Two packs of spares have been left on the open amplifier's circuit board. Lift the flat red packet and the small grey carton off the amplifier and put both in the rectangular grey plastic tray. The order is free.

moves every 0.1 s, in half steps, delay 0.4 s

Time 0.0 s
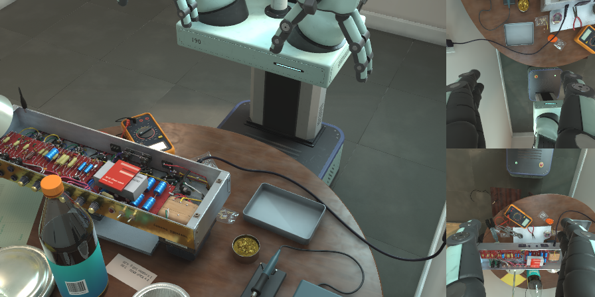C543 R461651531500600500588500452152t500408677i515590678m485590678e453583620 L546650478500600500412500548152t500592677i515409678m485409678e591583555

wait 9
L497500500
L478506494498500501500t500496500i500504500m500504500
L457514487496500501500t500493500i500508500m500508500
L444518483493500500500t500490500i500510500m500510500
L437518480491500502500t500490500i500510500m500510500
L434518483491500502500t500491500i500510500m500510500
L434520483490498503500t500493500i500510500m500510500
L435520482490498503500t500494500i500510500m500510500
L435520482490500503500t500494500i500511500m500511500
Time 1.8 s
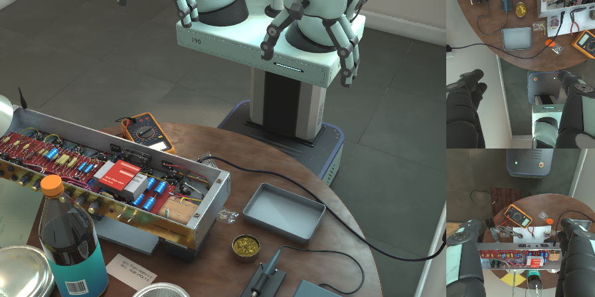C543 R461651531500600500588500452152t500408677i515590678m485590678e453583619 L539653475500600497412501548144t500584677i515418678m485418678e587584552

L435520482488500504500t500493500i500511500m500511500
L435520482488500504500t500493500i500511500m500511500
L435520482487500503500t500492500i500511500m500511500
L434520480487500503500t500492500i500511500m500511500
L435520482487498503500t500491500i500511497m500511497
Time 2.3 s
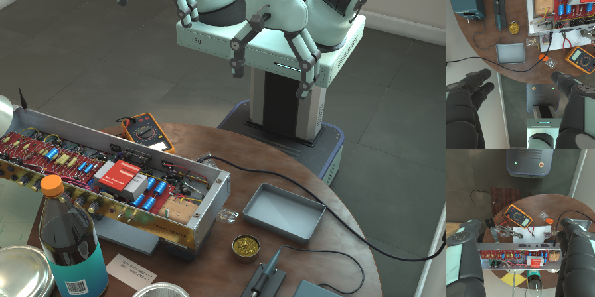C543 R461651531500600500588500452152t500408677i515590678m485590678e453583619 L521658470498599489412504547116t500572677i515434678m485434678e578587547

L435520482488498504500t500491500i500511492m500511492
L435520482486500505500t500491499i500511487m500511487
L435520482485500504500t500491499i500505492m500505492
L435520482487500503500t500491495i500504492m500504492
L435520482490500503500t500490490
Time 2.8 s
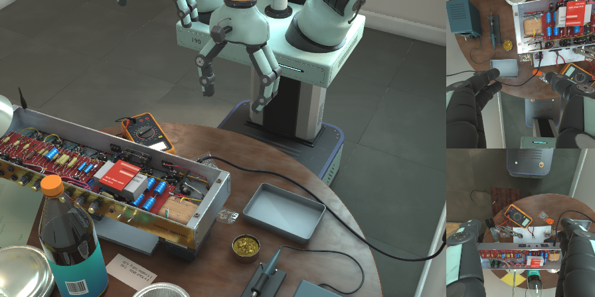C543 R461651531500600500588500452152t500408677i515590678m485590678e453583619 L504664465496598479411507546086t500560677i515451678m485451678e568590544

L437520480490500503500t500491489
L435520482488500504500i500501499m500501499
L435520482488500504500t500497494
L437520480490498503500t500498499i500501500m500501500
L436520479491498502500t500497502i500504499m500504499
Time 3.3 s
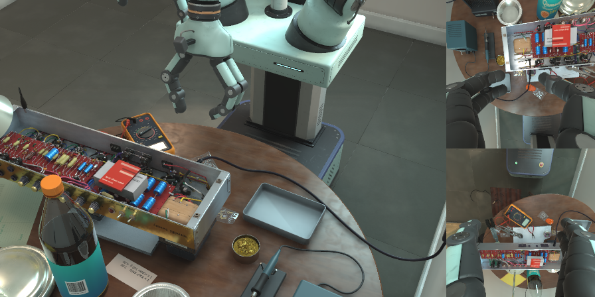C543 R461651531500600500588500452152t500408677i515590678m485590678e453583619 L486669460494595468411509545059t500545672i515463663m485463663e556595541

L435524482491500502500t500500499i500500499m500500499
L437528483t500500497i500499500m500499500
L439530484494500502500
L443536481
L447538483
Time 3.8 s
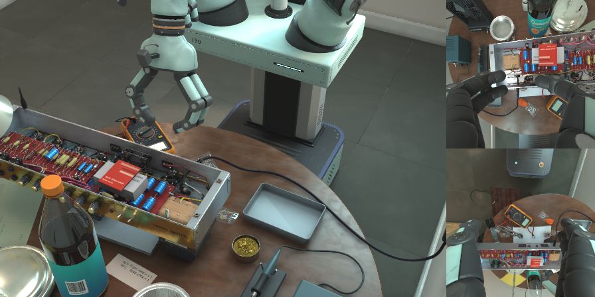C543 R461651531500600500588500452152t500408677i515590678m485590678e453583619 L467675453493591460410512543049t500537664i515466662m485466662e540604538

L455538484
L462536486
L470532490
L475526491
L482520493
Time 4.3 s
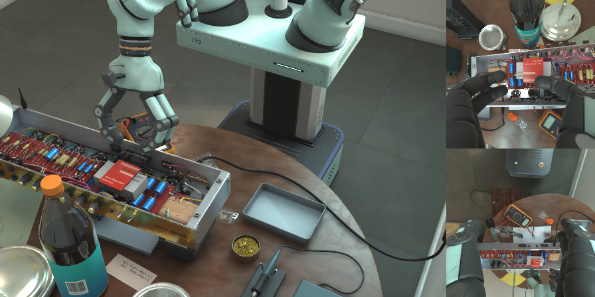C543 R461651531500600500588500452152t500408677i515590678m485590678e453583619 L453683449492590457410512542050t500537661i515464662m485464662e528616535

L486514495
hold
L497502500
hold
hold
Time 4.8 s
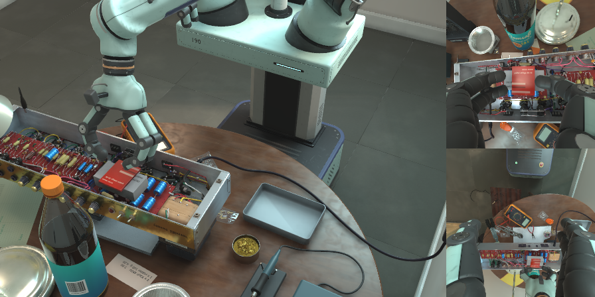C543 R461651531500600500588500452152t500408677i515590678m485590678e453583619 L445691447492590457410512542050t500537661i515464662m485464662e520627533

L500502500
L500506500
L500510497
L500510497500502500500
L500510497
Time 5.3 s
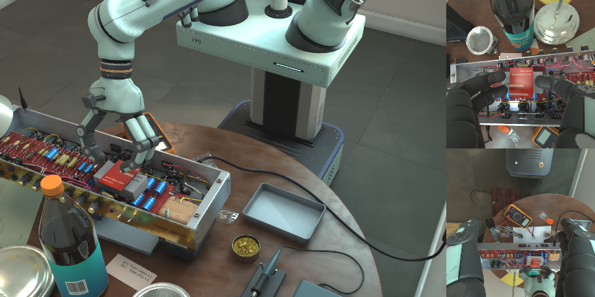C543 R461651531500600500588500452152t500408677i515590678m485590678e453583619 L444692446492590457410512542050t500537661i515464662m485464662e519628533

L500510497
L500510497
L500510497
L499510498
L499512498
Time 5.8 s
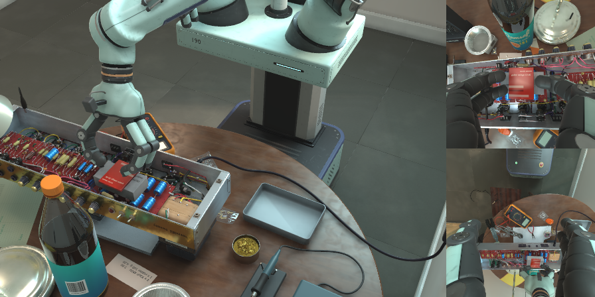C543 R461651531500600500588500452152t500408677i515590678m485590678e453583619 L445694446491590457411512543050t500537661i515464662m485464662e519629532

L500510500
L500506500
L500504500
L500506500
hold
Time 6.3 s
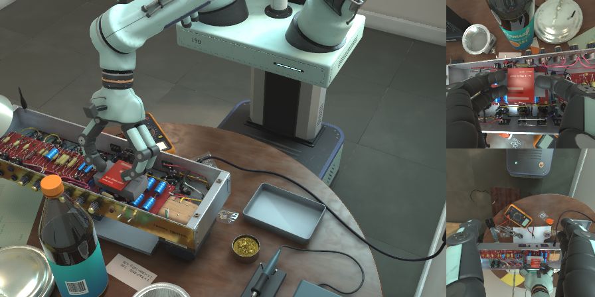C543 R461651531500600500588500452152t500408677i515590678m485590678e453583619 L444697445491590457411512543050t500537661i515464662m485464662e519630532

L500500500
hold
hold
hold
hold
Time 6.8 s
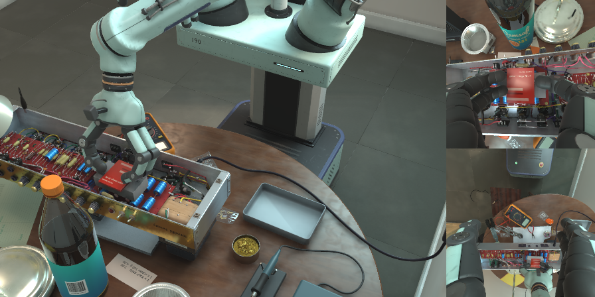C543 R461651531500600500588500452152t500408677i515590678m485590678e453583619 L444698445491590457411512543050t500537661i515464662m485464662e519630532

hold
Lt500498498i500502498m500502498
Lt500495498i500505498m500505498
hold
Lt500501500i500504499m500500499
Li500505500m500499500
Lt500500501i500501500m500501500
Lt500497499i500502499m500502499
Lt500497498m500503499
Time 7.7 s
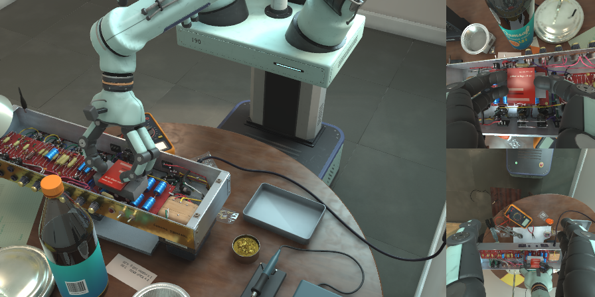C543 R461651531500600500588500452152t500408677i515590678m485590678e453583619 L444698445491590457411512543045t500535659i515468660m485466661e519630532

hold
hold
hold
L503500500
L503502500
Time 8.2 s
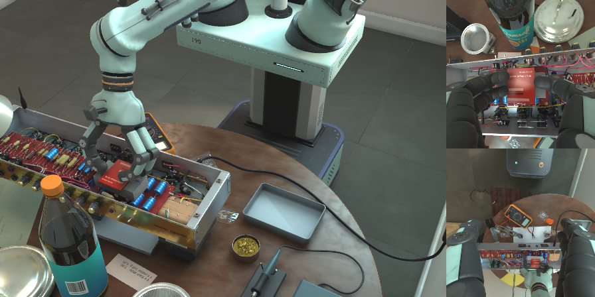C543 R461651531500600500588500452152t500408677i515590678m485590678e453583619 L444699445491590457411512543044t500535659i515472659m485465661e519630532

L500502500
hold
hold
L500498500
L500484500
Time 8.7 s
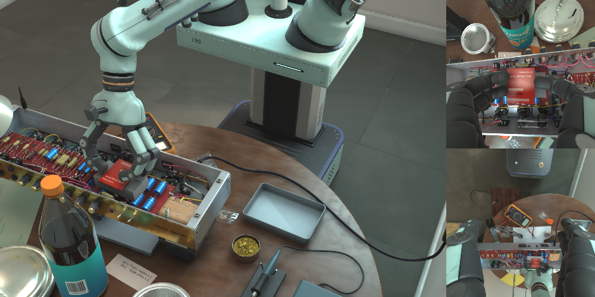C543 R461651531500600500588500452152t500408677i515590678m485590678e453583619 L445699445491590457411512543044t500535658i515472659m485465661e519630532

L504468499
L521450501
L540444502
L559460505
L572484505
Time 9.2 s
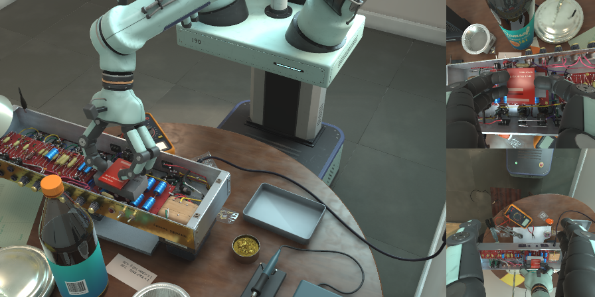C543 R461651531500600500588500452152t500408677i515590678m485590678e453583619 L444697445491590457411512543044t500535658i515472659m485465661e519630532

L585496505502500499500
L598498506
L607498508
L610500509
L610500509
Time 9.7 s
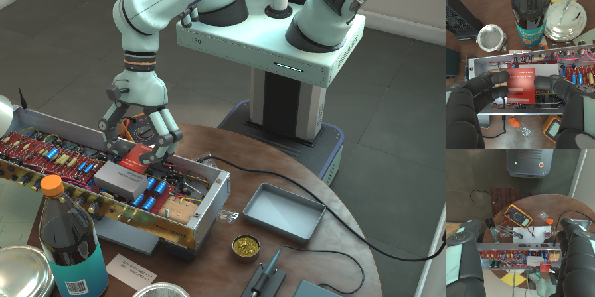C543 R461651531500600500588500452152t500408677i515590678m485590678e453583619 L458688446491590456411512543044t500535658i515472659m485465661e530616533

L612500507e587458511
L612500507
L612500507
L607502508t500498500m500504498
L609508507
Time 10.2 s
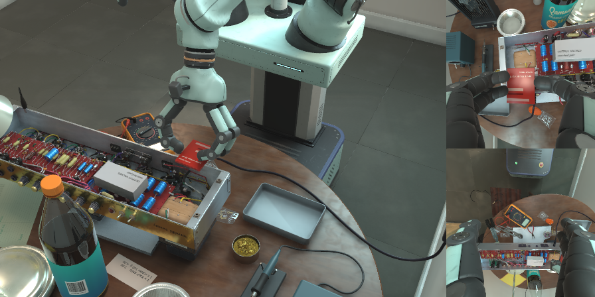C543 R461651531500600500588500452152t500408677i515590678m485590678e453583619 L487688448491590457411512543044t500535658i515472659m485465661e552599537

L606522507
L596544507
L580566506503498500500
L562586505
L541598504
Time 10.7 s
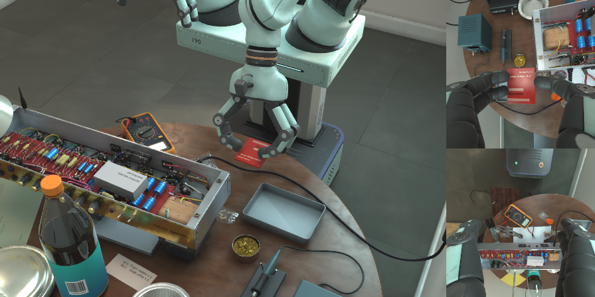C543 R461651531500600500588500452152t500408677i515590678m485590678e453583619 L516689450491590457411512543044t500536659i515472659m485466660e573591542

L520604503
L506600501
L501588502
L501570502e462526474
L500550500e470520480
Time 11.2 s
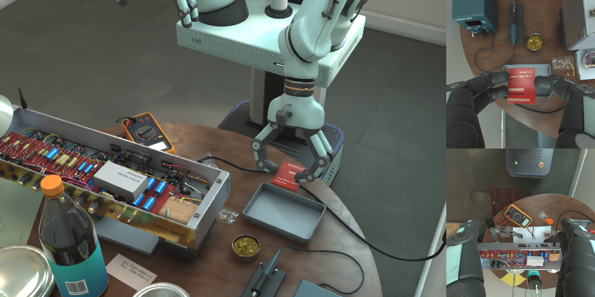C543 R461651531500600500588500452152t500408677i515590678m485590678e453583619 L533710451491590458410511543044t500536659i515472659m485466660e579591540

L500534500e477514487
hold
hold
L500498500
hold
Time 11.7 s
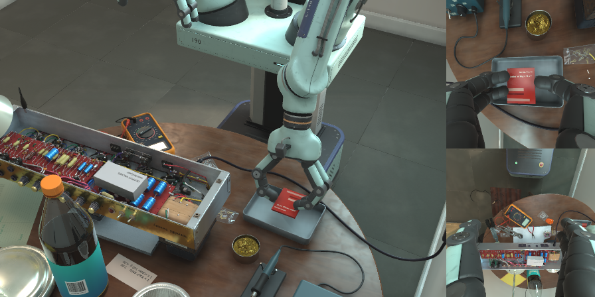C543 R461651531500600500588500452152t500408677i515590678m485590678e453583619 L533729451491590458410512543044t500536659i515472659m485466660e569599532

L500502500
L500504500
L498506501497502500500
L497508500
L500508500
L502510499
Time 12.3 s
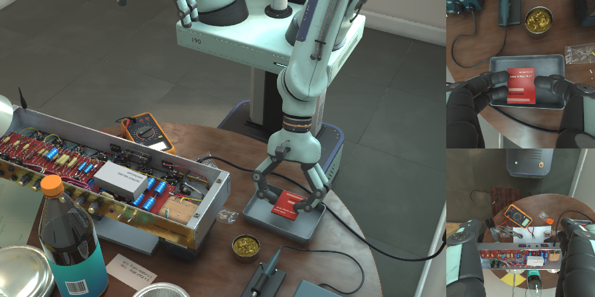C543 R461651531500600500588500452152t500408677i515590678m485590678e453583619 L533730451491590458410512543044t500536659i515472659m485466660e567600531

L500512500
L498512501
L500510500
L502510499
L500510500
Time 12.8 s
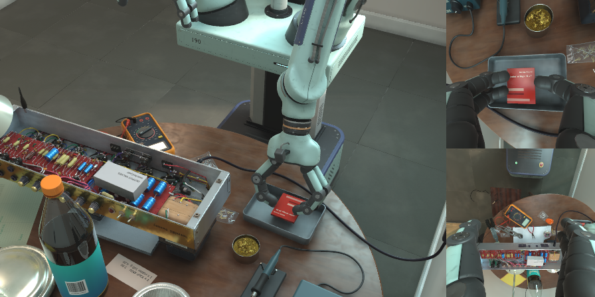C543 R461651531500600500588500452152t500408677i515590678m485590678e453583619 L533733451491590457411512543044t500536659i515472659m485466660e564600531

L498512501
L500510500
L502508499
L500504500
L498504501
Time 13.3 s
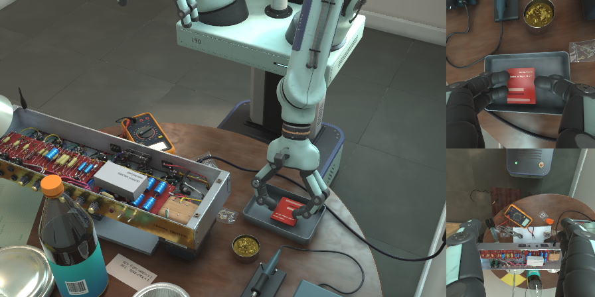C543 R461651531500600500588500452152t500408677i515590678m485590678e453583619 L533736451491590457411512543044t500536659i515472659m485466660e561602530

L500500500
hold
hold
hold
hold
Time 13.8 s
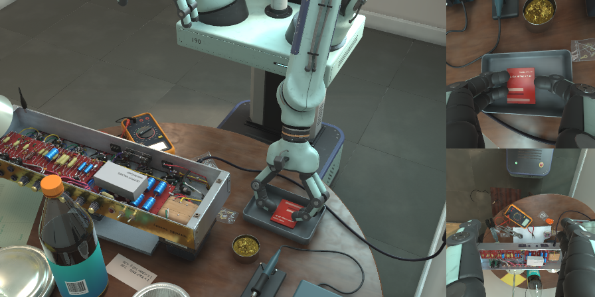C543 R461651531500600500588500452152t500408677i515590678m485590678e453583619 L533737451491590457411512543044t500535659i515472659m485466660e559603529

hold
L498496501t500499499m500502499
L498490501t500499500m500501500
L500482500t500500501i500499500m500499501
L503472500t500501501m500499502
L501452502t500502503i500497500m500498503
L500432500t500506508i500490507m500495507
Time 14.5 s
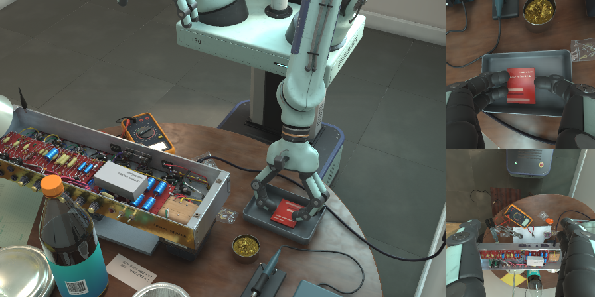C543 R461651531500600500588500452152t500408677i515590678m485590678e453583619 L533737451491590457411512543044t500535659i515472659m485466660e560603529

L500410500t500508512i500488512m500492512
L500396500t500509513i500486516m500494512
L494388499501502502500t500510509m500495508
L486388498t500510504i500490506m500490505
L469396499502502503500t500511501i500489502m500487503
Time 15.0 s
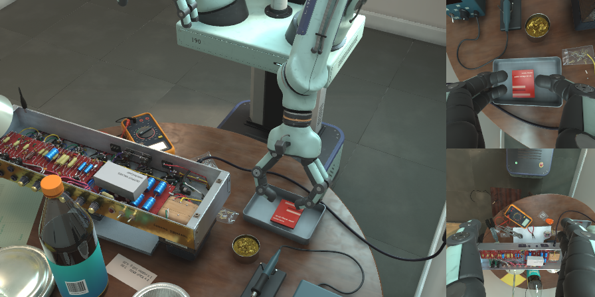C543 R461651531500600500588500452152t500408677i515590678m485590678e453583619 L533725451491590456411512543054t500540665i515465664m485461666e568598533

L448406497502502503500t500511499i500487501m500486501
L426426496502502503500t500512499i500488500m500488500
L406446496502502503500t500512500i500488500m500488500
L394470496504502505500t500512500i500489500m500489500e452518477
L390486494t500509500i500490500m500491500e444526470
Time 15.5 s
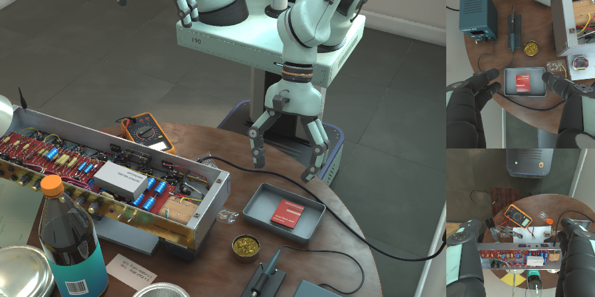C543 R461651531500600500588500452152t500408677i515590678m485590678e453583619 L529696451489590457411510545088t500556677i515447678m485445678e581589543

L390496494502502503500i500494500m500495500e437528470
L388500495502502506500t500501500
L388500495502502506500
L388500495501502504500
L387500494501502504500
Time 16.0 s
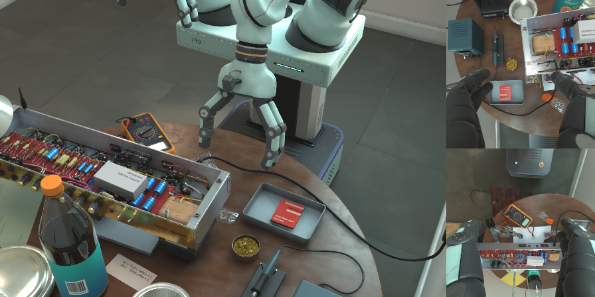C543 R461651531500600500588500452152t500408677i515590678m485590678e453583620 L503686450486591460412506546122t500573677i515429678m485429678e572592540

L387500494501502504500
L390500494501502504500
L392502497
L406510496500502503500
L425518497
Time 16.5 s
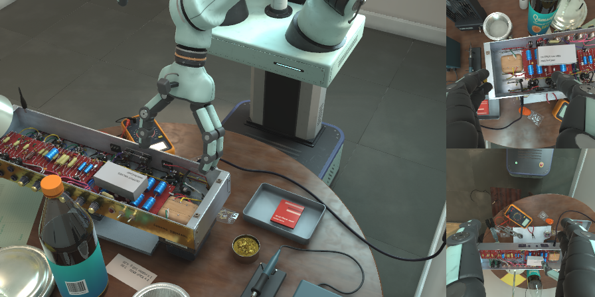C543 R461651531500600500588500452152t500408677i515590678m485590678e453583619 L472686449482591463412502548123t500574677i515428678m485428678e552602533

L455526497
L479528499
L493518498
L499506498
hold
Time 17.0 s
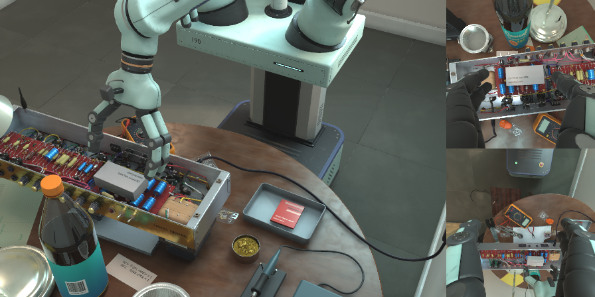C543 R461651531500600500588500452152t500408677i515590678m485590678e453583620 L448689448480591464413500549123t500574677i515428678m485428678e531618531

hold
L502514499t500497500i500502500m500501500
L500530497497498500500t500493500i500505500m500505500
L500538497t500490500i500508500m500508500
L499532498t500490500i500510500m500510500
L500526500t500493500i500511500m500511500
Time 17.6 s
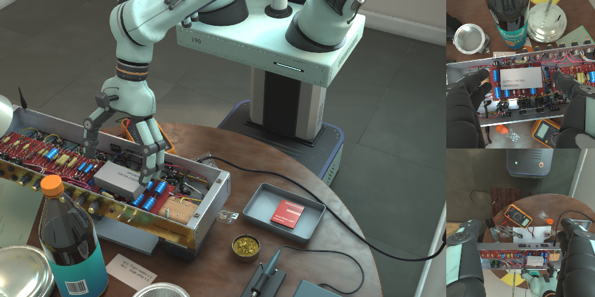C543 R461651531500600500588500452152t500408677i515590678m485590678e453583619 L446692448479591463413500549123t500574677i515428678m485428678e529620530

L501518502t500495500i500505500m500510500
L501510502t500509500i500505500m500505500
L500504500t500505500i500501500m500501500
Lt500500501i500503500m500502500
Lt500492500i500507500m500506500
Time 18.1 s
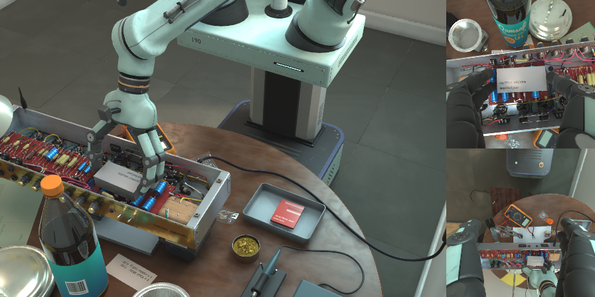C543 R461651531500600500588500452152t500408677i515590678m485590678e453583619 L447700447480590462412501548101t500562676i515439678m485438678e528622529

Lt500492500
Lt500493500i500506500m500506500
Li500506500
hold
hold
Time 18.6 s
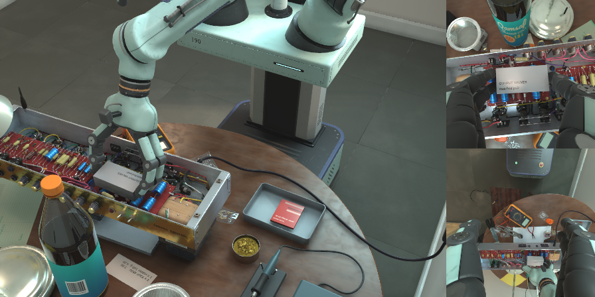C543 R461651531500600500588500452152t500408677i515590678m485590678e453583619 L447701447480590462412501548098t500564677i515444678m485444678e528622529

L500478500
L503454500
L517430502e521474504
L537426502
L567446502
L588474506
L602492505503500500500
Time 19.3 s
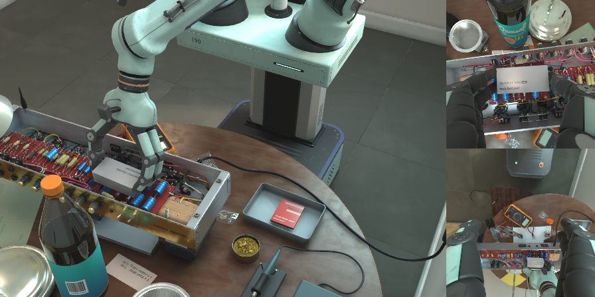C543 R461651531500600500588500452152t500408677i515590678m485590678e453583619 L447697447480590462412501548095t500563677i515445678m485445678e528621530

L606498504
L608500505
L606500507
L606500507
L608500505
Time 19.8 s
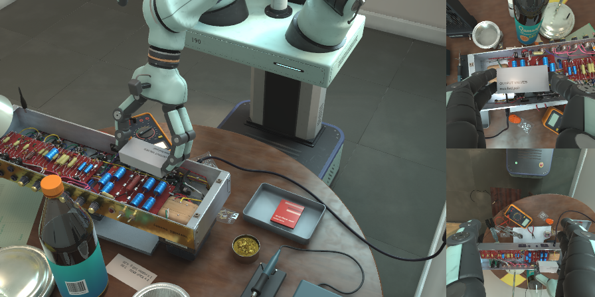C543 R461651531500600500588500452152t500408677i515590678m485590678e453583619 L465686448479590462412500548095t500563677i515445678m485445678e545607532

L608500505
L605500505
L605506505
L603516506e569486515
L598534506e560494509
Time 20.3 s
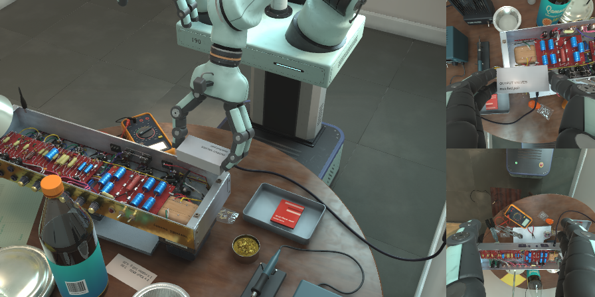C543 R461651531500600500588500452152t500408677i515590678m485590678e453583619 L493686450479590463412500548095t500563677i515445678m485445678e567595536

L586554504
L568574503502500499500
L548588503
L527598502
L511600501
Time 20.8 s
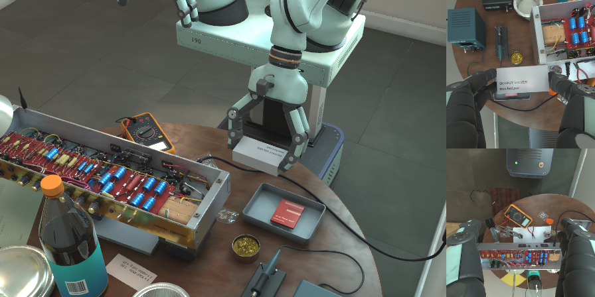C543 R461651531500600500588500452152t500408677i515590678m485590678e453583619 L521690451479590463412500548095t500563677i515445678m485445678e585590541

L503588500
L501574502500500500500
L501554502
L500538500
L500520500
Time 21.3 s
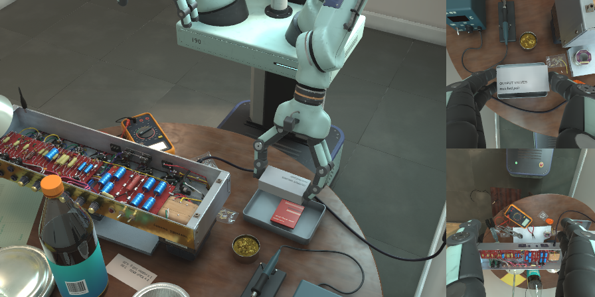C543 R461651531500600500588500452152t500408677i515590678m485590678e453583620 L532713452480591463413500548095t500563677i515445678m485445678e585595535

hold
hold
hold
L500500500
L500504500
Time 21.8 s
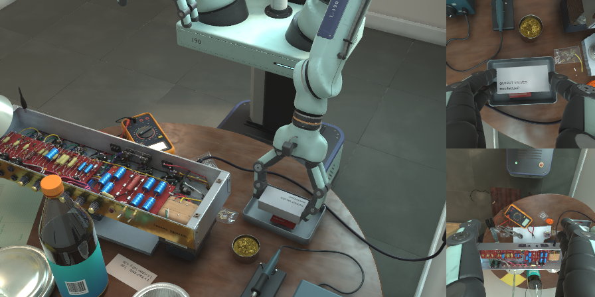C543 R461651531500600500588500452152t500408677i515590678m485590678e453583619 L532727452480591464413500548095t500563677i515445678m485445678e580600529

L500508500498500501500
L500510500
L500510500
L500510500
L500510500
L500510500
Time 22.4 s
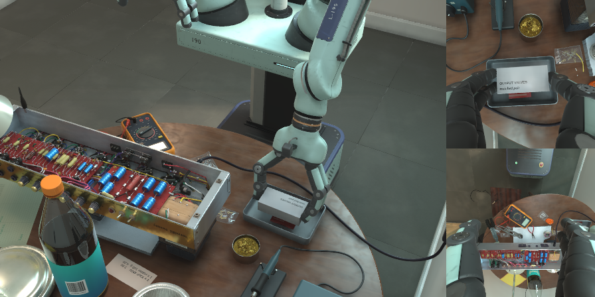C543 R461651531500600500588500452152t500408677i515590678m485590678e453583619 L532728452479591463412500548095t500563677i515445678m485445678e580600529

L500510500
L500508500
L500504500
L500504500
L500506500
